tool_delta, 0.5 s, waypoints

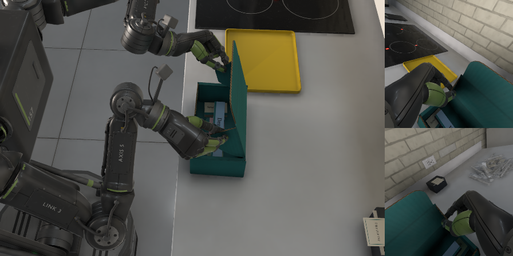R 67 866 604, 74 57 36, 44 -1 -90, 0, tips 18 38 124, 17 54 125, 7 46 63, -10 43 56, -22 42 51. L 79 862 808, 70 56 -44, -54 1 -84, 0, tips 18 -40 124, 16 -56 125, 6 -45 63, -10 -43 55, -22 -42 50. Base. Camera 1023, 0 81 59, 100 0 0

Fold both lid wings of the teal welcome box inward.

R437482507502499499500t499513495i502486494m500499501r500500500l500500500 L436518507498499501501t498486494i503517493m500500501r500500500l500500500 B500499500
